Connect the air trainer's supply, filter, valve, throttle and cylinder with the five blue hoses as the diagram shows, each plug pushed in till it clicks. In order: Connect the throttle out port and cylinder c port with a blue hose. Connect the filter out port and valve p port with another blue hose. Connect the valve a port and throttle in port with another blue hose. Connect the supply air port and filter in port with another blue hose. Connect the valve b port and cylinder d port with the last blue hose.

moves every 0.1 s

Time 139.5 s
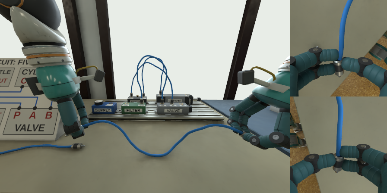C517 R551539296462592509523500597006t500487629i512509630m488510631e625449251 L461537299512599507555500417004t500512629i512493631m488489631e396438272

R487491510504507516500 L510488511504485494500
R487491510505507516500 L509489512505486494500
R487490510506507516500 L508489513505486495500
R488490511507507516500 L507489514505486495500
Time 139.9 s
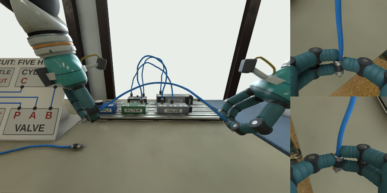C517 R545535301443580521534500594006t500487629i512509630m488510631e628451247 L465532305517597518572500431004t500512629i512493631m488489631e396437271

R488491512507507516500 L507489515505486495500
R487490513507508515500 L505490516506486496500
R486489514507508515500 L503491518506486497500e507495501
R486488515508508515500 L501492520506486497500e506494501
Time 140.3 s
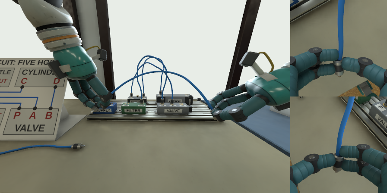C517 R540530306431564534544500590006t500487629i512509630m488510631e630455245 L468528311518594528584500446004t500512629i512493631m488489631e397435271

R487488517508508514500 L500492521506486497500
R486488518508509513500t500509495i500493496m500491495 L498494523506485497500
R485484520509510513500t500510495e495505513 L496492526508485497500
R484483520509509512500t500511494i500492496m500490495e493507515 L494495527509485497500
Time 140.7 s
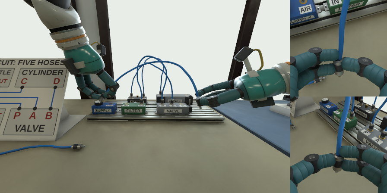C517 R532523316425541552557500582005t500487629i512509630m488510631e628459249 L467524323514589543595500469004t500512629i512493631m488489631e399435272

R485485519508509510500t500511493i500491495m500489494e489505519 L493497526510485497500
R485484519507510508500t500511493e487500521 L493497525512485498500
R485487518506510506500 L492501523512486498500
R484485517506510505500 L493499523512486498500
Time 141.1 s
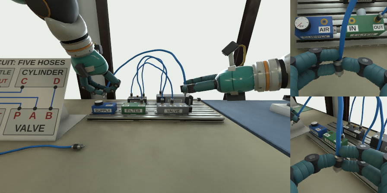C517 R526516324430526566569500573005t500488629i512508630m488510631e623460258 L463523335506581559600500490004t500512629i512493631m488489631e400438275

R484484516505509504500t500510494i500493496m500490495 L494499521513486499500
R485487514504509504500t500509495i500494497m500491495 L495501518513487501500
R485487514504509503500t500508496m500491496 L496502517513488501500
R484487513503509503500 L496502517514488501500
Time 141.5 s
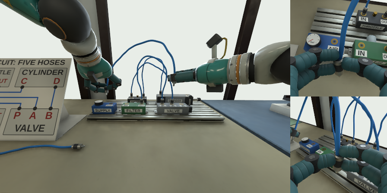C517 R520511330437518576577500564005t500488629i512509630m488510631e615460267 L461523343494570572600500508004t500512629i512493631m488489631e405444280

R484487512503509503500 L496503517514487502500e521511514
R485488511503509502500 L496504516513487503500e525513515
R486488511503509501500 L497503516513488504500
R485489511502510501500 L497505515513488504500
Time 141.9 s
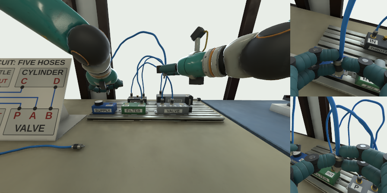C517 R513505337449513585586500551005t500487629i512509630m488510632e606459275 L458524351475551582596500529004t500512629i512493631m488489631e415450286

R484488511502510502500 L497504514514488505500
R485490510502510502500 L497507513513489506500
R486490509502511501500 L498507514513489506500
R485491509502512501500 L498508514513489506500
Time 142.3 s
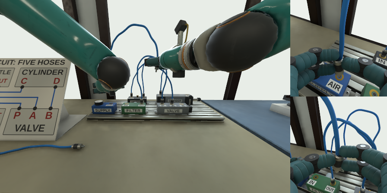C517 R507500341463509593593500537005t500487629i512509630m488510632e594459283 L457526358457531585589500545004t500512629i512493631m488489631e427460291

R485493508502513501500 L497511512513490507500e534524506
R488496506501514500500 L498513509512492507500e535520503
R491497503501513500500t500509495m500491495 L499512507510494506500e527521501
R495500501501511500500i500493496 L499511503506497504500
